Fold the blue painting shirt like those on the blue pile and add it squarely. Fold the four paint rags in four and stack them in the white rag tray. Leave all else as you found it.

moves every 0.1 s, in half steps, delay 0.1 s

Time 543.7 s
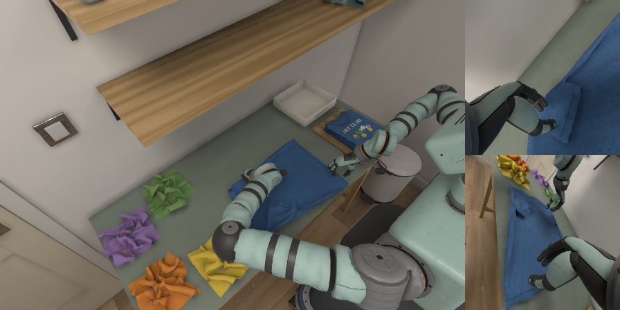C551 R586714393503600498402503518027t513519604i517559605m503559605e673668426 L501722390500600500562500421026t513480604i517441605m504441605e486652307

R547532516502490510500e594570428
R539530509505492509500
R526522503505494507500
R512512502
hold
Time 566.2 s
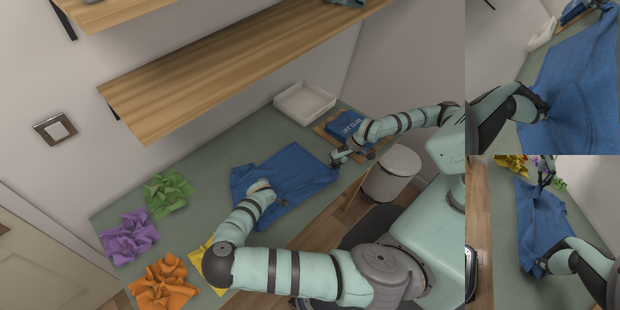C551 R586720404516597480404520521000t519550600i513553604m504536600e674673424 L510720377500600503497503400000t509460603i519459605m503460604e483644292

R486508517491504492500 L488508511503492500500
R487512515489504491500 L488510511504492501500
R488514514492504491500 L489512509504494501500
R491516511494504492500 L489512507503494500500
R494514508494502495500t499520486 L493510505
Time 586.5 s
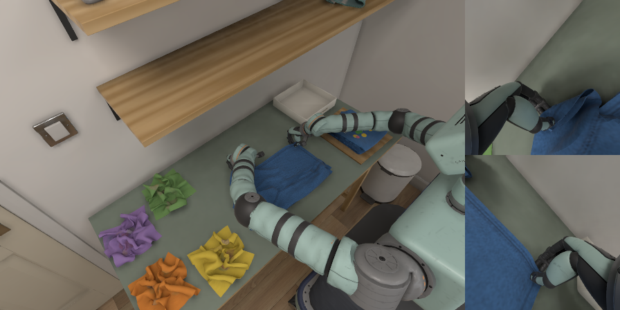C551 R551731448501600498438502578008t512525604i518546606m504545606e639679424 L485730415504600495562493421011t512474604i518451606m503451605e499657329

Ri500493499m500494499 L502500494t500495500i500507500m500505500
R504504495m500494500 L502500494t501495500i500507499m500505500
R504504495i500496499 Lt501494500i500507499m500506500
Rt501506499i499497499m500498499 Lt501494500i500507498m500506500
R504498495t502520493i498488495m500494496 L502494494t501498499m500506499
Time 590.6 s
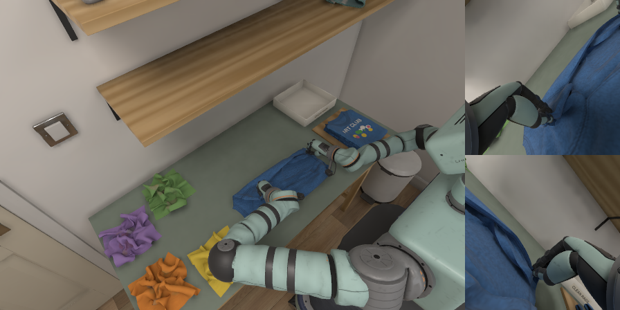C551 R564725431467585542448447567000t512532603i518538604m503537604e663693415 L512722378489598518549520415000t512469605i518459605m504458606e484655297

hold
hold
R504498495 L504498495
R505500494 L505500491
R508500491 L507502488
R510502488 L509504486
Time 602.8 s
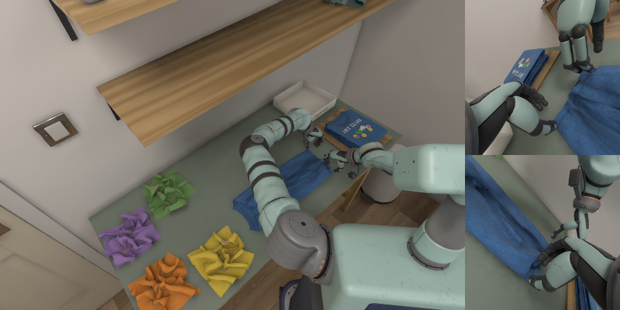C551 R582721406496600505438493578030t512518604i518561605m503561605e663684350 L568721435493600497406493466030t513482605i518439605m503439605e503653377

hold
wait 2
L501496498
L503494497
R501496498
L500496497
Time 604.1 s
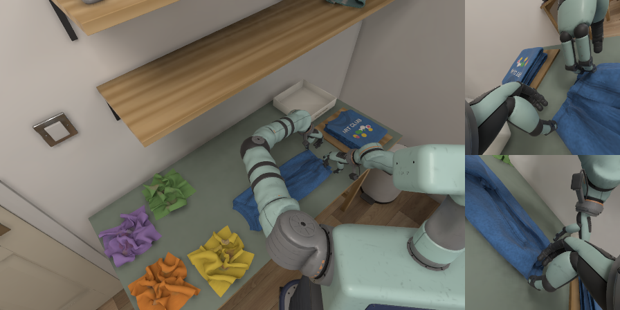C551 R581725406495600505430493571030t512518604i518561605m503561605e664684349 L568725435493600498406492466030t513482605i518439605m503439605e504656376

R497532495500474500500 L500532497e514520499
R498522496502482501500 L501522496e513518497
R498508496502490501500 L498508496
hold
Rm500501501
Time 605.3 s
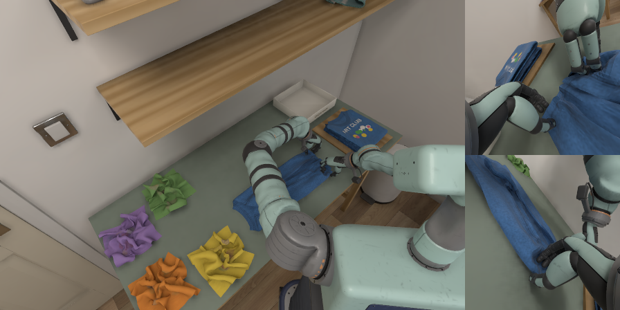C551 R580730406493600505420491559020t513523604i518555605m503556605e663685349 L567730434493600498406493466020t512477605i518445605m503445605e505659376

Rt500504500i500494500m500498500 L497498497t500494500i500505500m500504501
R498502499t500504500i500494500m500502501 L497498497t500493499i500505500m500505500
Rt500505500i500493500 L498498496t500493500i500506500m500506500
R500502500i500493500m500502501 L498498496t500493500i500506500m500506500
R500502500t500505500i500492499 L497498497t500493500i500506500m500506500
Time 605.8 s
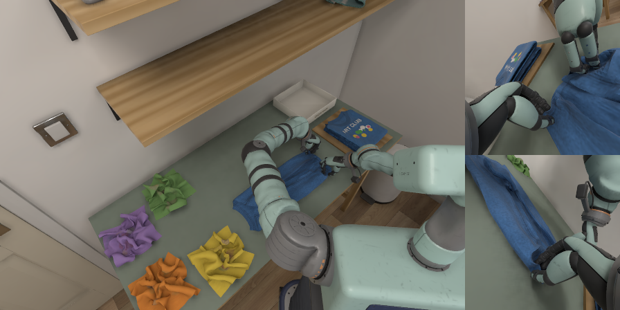C551 R579730406493600505420491559009t513530605i518549607m503554605e662685350 L567730434493600498406493466007t512472606i518453606m503452606e504659376

R498502499t500505500i500490498 Lt501491499i500507499m500506499
R498502499t500505500i500491498 L498500499t500490498i500507498m500507499
Rt500506500i500493498 Lt500495498i500507498m500506499
R500500500t500507499i499497499 L498498496t500493498i499505498
R500492497t500507499i499496499m500502501 L495490496t502480493i498510496m501505497
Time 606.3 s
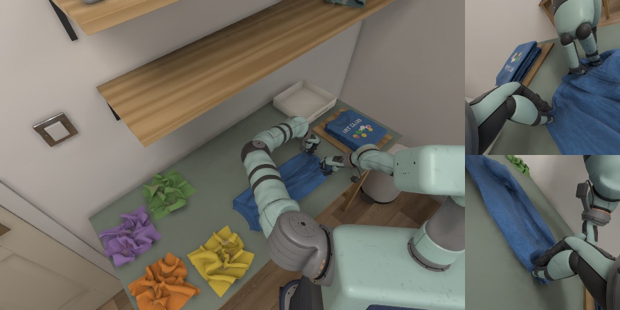C551 R579730406493600505420492559003t513533606i519544606m503553604e662685350 L566730434493600498406493466000t512470606i519458606m503458606e504659376

R497480495t501517493i498487495m500497499 L494480495t504466485i497518491m501509494
R494466492t504529485i497479490m500492497 L491464492t506457477i497523487m501512492
R493456489t506537477i496473484m501488495 L489456491
R493460489 L492460491i497525486
R496472492t508532480 L495470493
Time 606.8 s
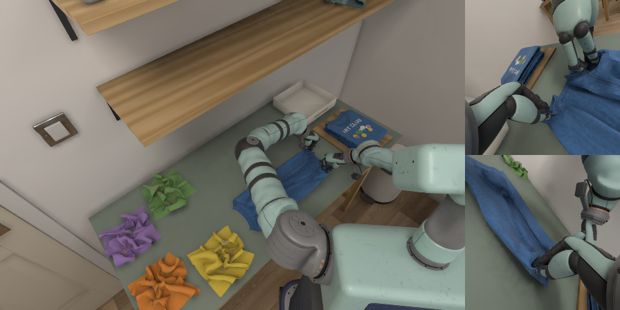C551 R578722405493600505420492560000t508540603i518540605m504551604e663681352 L564722432493600498406493466000t511462604i518457606m504459605e499653375

R498484496i496477486 L495484496
Rt510530482 Lt506466479
Ri497481488
hold
L500496497
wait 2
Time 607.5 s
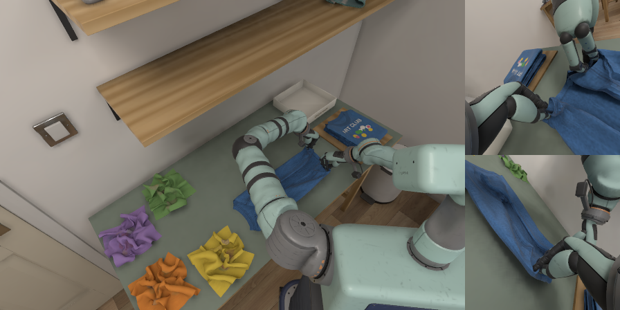C551 R577721404494600505420492560000t507542602i518537603m504553605e663680352 L563720432493600498406493466000t512462604i518457606m505459605e498652375

Lm500512493
hold
hold
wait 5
R497490495500502497500 L497488495501500498500
R494480492500502494500 L491480489502500494500
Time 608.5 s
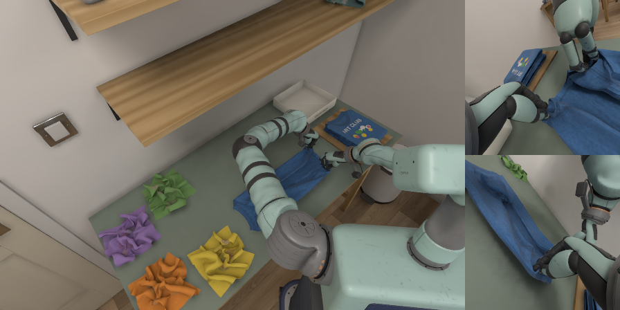C551 R577721404494600504420492560000t507542602i518537603m504553605e662680352 L563720432493600498406493466000t510461604i518458606m503458605e497652375

R486472488502504491500 L483472486502500491500
R482468485502506488500 L477466484503500490500e463484488
R477464481502506488500 L473466480505500488500
R473466480502508488500 L468468476505500488500
R470472477506508490500 L464470475502500488500
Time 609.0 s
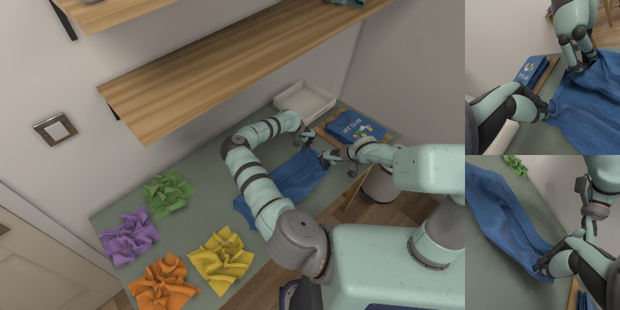C551 R573713401503600506423499564000t507542602i518536603m504553605e657675357 L558713428502600502406503465000t510461604i518458606m503458605e485647370

R471474476509506489500 L462474474502500488500
R471478476511506491500 L463480472503500490500
R472484477509506492500 L467484475504500493500
R479488482508504494500 L473488480502500494500
R487492487505504494500 L482492485501500496500
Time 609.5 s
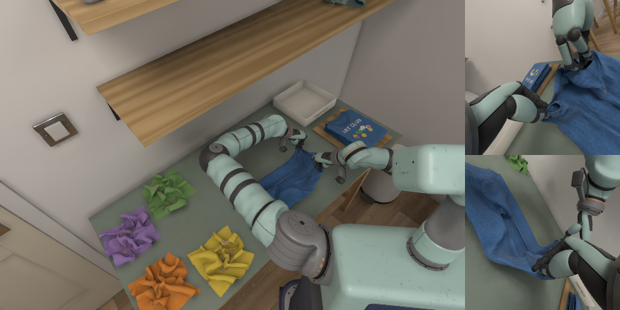C551 R565708395513598514427500568000t507542602i518536603m504554605e649672360 L548708422511599505407512465000t510460604i518458606m503458605e472646362

R495494491 L492494491
hold
hold
hold
hold
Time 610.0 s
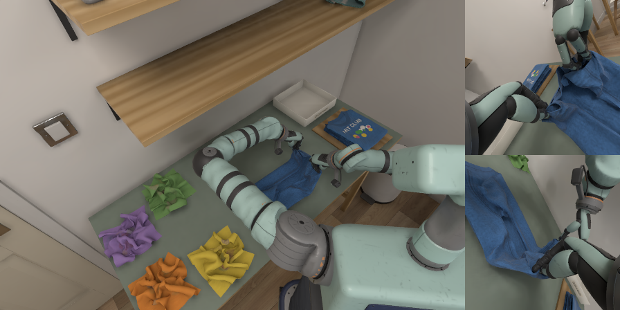C551 R564707394515598515428500569000t506543602i517536603m504554605e647672360 L546707420513599505407514465000t510460604i518458606m503458605e471646361

hold
B499501499
B495506499
B487514500
B477524500
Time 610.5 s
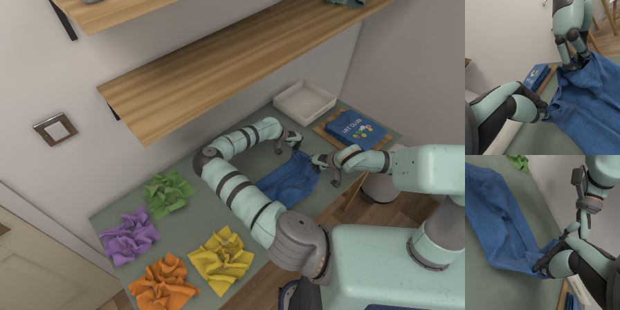C551 R562708392514598515428500569000t506543602i517536603m504554605e644672358 L544708419512599505407513466000t510460604i518458606m503458605e468646358

B469533500
R489494491 B463539500
B460543500
B459543500
B461541500
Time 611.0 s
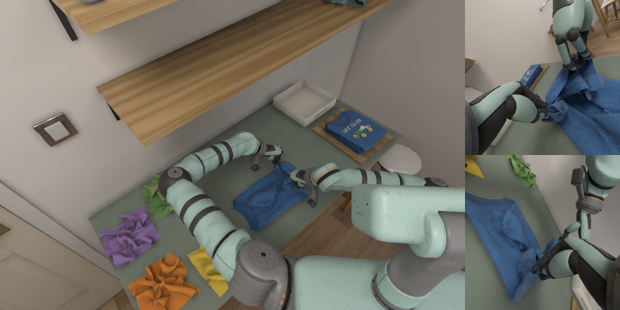C551 R537707374515598515428500569000t506543602i517536603m504554605e621672340 L519707400513599505407514466000t510460604i518458606m503458605e444646341

B465537501
B472530501
B481520500
B490510500
hold
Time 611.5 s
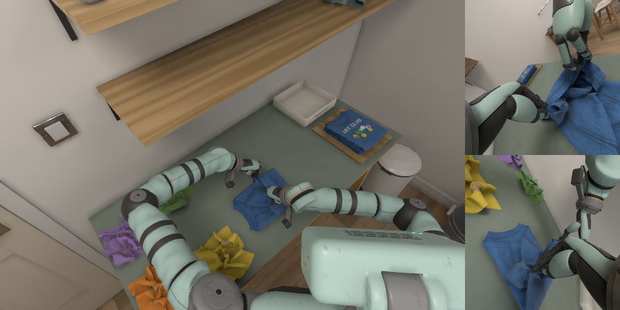C551 R521707362515598515428500569000t506543602i517536603m504554605e606672328 L503707388513599505407514466000t510460604i518458606m503458605e429647329

hold
hold
hold
hold
hold
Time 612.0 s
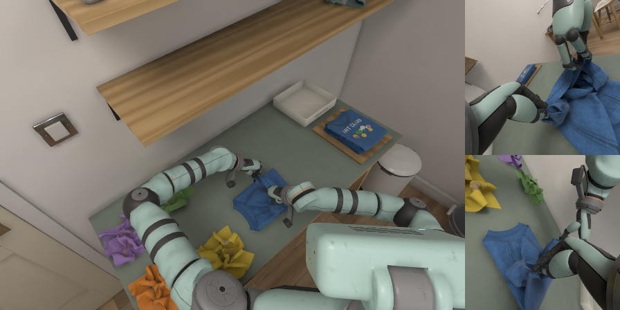C551 R522707362515598515428500569000t506543602i517536603m504554605e605672329 L504707389513599505407514466000t510460604i518458606m503458605e429646329

hold
hold
hold
hold
R494496495503502497500 L492498491501500498500
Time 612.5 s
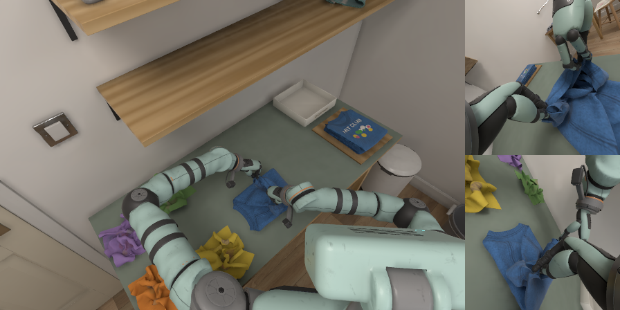C551 R522707362515598515428500569000t506543602i517536603m504554605e605672329 L504707389513599505407514466000t510460604i518458606m503458605e429646329

R488498493507504495500 L484500484502500494500
R484502491511506491500 L475504479502500491500
R479506490512506486500 L471508476503500490500
R476510488513508485500 L469510474505500488500
R476512488514510486500 L469512474503500487500
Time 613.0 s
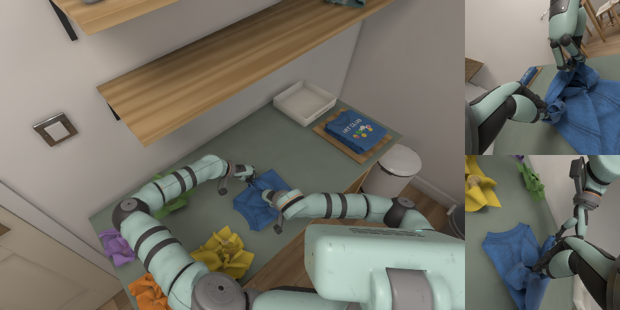C551 R517709361525594523432501573000t506543602i517535603m504554605e596672329 L498710384521597508409522466000t510460604i518458606m503458606e422650321

R479514485516510484500 L471516476504500485500
R480516483514510483500 L474518478506500484500
R480520483514510483500 L478518479504502485500
R481524482515508482500 L480520483504502485500
R484528482514508480500 L483522486506500484500e490556465
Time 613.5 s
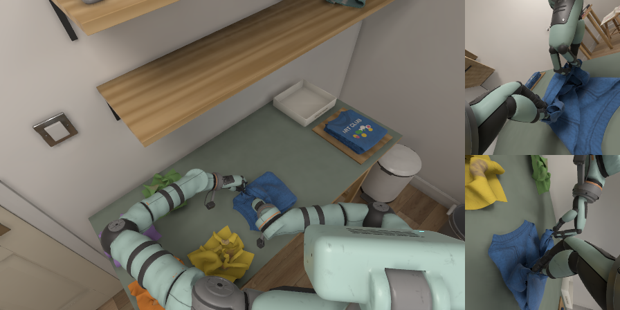C551 R511715357542585532439500579000t506543602i517535603m504554605e582675327 L491715378534593512412536468000t510460604i518458605m503458606e415659311

R487530484513510482500e449500489 L483526486506500484500e494564464
R491530482513508485500e454490493 L485528487504498485500e500564466
R494526485512506486500e463498488 L488528490505498488500e506562468
R499522489507504488500 L491524492505500491500e509552476
R502518488505504491500 L494518495502500494500e510538485
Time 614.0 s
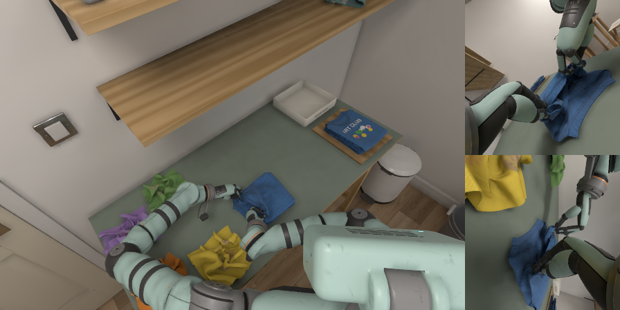C551 R509723354556573538444500583000t506543602i517535603m504554605e571675323 L487723376546587517418549470000t510460603i518458605m503458606e415674302

L498508496
L501500498
hold
R501498498
hold
hold
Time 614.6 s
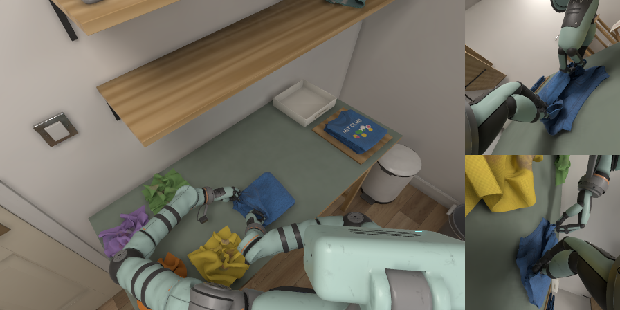C551 R509725353558572538445500584000t506543602i517535603m504554605e570676322 L486725376547587517419550470000t510458603i518458605m503456607e416677301

L501498498500500500500t508470481
L501496498
hold
hold
hold
hold
hold
hold
hold
hold
hold
hold
L503496497
hold
hold
hold
hold
hold
hold
hold
hold
hold
hold
hold
Lt507472482
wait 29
L498498496
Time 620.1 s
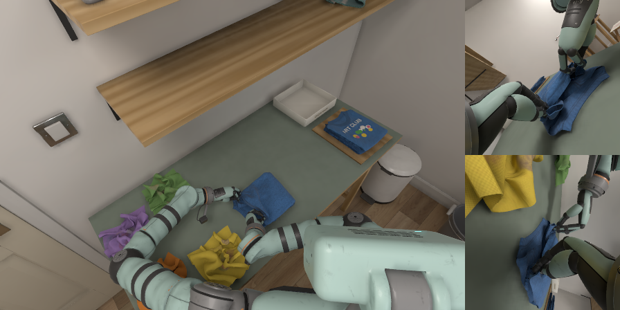C551 R509725353558572538445500584000t506543602i517535603m504554605e570676322 L486724376547587517419550470000t510455602i518460605m502456607e416677301

L495498493500500503500e501508496
R500498497 L491500492e499508492
R500500497 L488500490499500504500e498504493
R501500496 L489498491e498504493
R501498496 L492498494500500503500e500506494
